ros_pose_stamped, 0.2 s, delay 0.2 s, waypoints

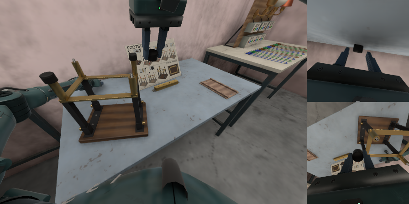R 427 58 345, 20 14 -97, -51 86 2, 30. L 716 512 29, 83 20 -52, -23 97 0, 51. Base. Head 8 42. Camera 112 12 441, 74 10 -67, 14 -99 0
right_pose: {position: {x: 0.4268, y: 0.0578, z: 0.3451}, orientation: {x: -0.262, y: 0.957, z: 0.043, w: 0.115}}
right_gripper: {position: 0.0300}
left_pose: {position: {x: 0.7156, y: 0.5116, z: 0.0293}, orientation: {x: -0.102, y: 0.865, z: 0.058, w: 0.488}}
left_gripper: {position: 0.0509}
base: {forward: 0.0000, left: 0.0000, turn_left: 0.000}
head: {pan: 0.138, tilt: 0.732}

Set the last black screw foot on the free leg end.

right_pose: {position: {x: 0.4264, y: 0.0579, z: 0.3462}, orientation: {x: -0.260, y: 0.958, z: 0.041, w: 0.113}}
right_gripper: {position: 0.0000}
left_pose: {position: {x: 0.7356, y: 0.5151, z: 0.0190}, orientation: {x: -0.102, y: 0.865, z: 0.058, w: 0.488}}
